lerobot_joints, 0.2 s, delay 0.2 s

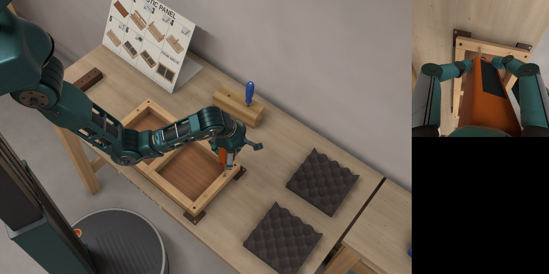R joints 25 21 102 15 -88 157, 497 -172 177, -4 -2 -100, -100 -3 4, 39, tips 0 -23 150, 25 15 152, -26 15 151. Torso joints 830. Base. Camera 101 -745 1351, 26 48 -84, 87 -48 0
{"j1.pos": 25.3, "j2.pos": 21.1, "j3.pos": 101.6, "j4.pos": 15.3, "j5.pos": -87.7, "j6.pos": 156.5, "grip.pos": 26, "thumb_x.pos": 0.0, "thumb_y.pos": -23.0, "thumb_z.pos": 150.0, "index_x.pos": 25.4, "index_y.pos": 14.6, "index_z.pos": 151.9, "middle_x.pos": -26.4, "middle_y.pos": 15.2, "middle_z.pos": 151.1, "t1.pos": 829.8, "forward.pos": 0.0, "left.pos": 0.0, "turn_left.pos": 0.0}

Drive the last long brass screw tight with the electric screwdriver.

{"j1.pos": 25.0, "j2.pos": 20.9, "j3.pos": 101.9, "j4.pos": 14.7, "j5.pos": -87.9, "j6.pos": 157.6, "grip.pos": 16, "thumb_x.pos": 0.0, "thumb_y.pos": 1.7, "thumb_z.pos": 136.7, "index_x.pos": -12.2, "index_y.pos": -6.7, "index_z.pos": 127.6, "middle_x.pos": 9.4, "middle_y.pos": -5.6, "middle_z.pos": 129.1, "t1.pos": 829.4, "forward.pos": 0.0, "left.pos": 0.0, "turn_left.pos": 0.0}
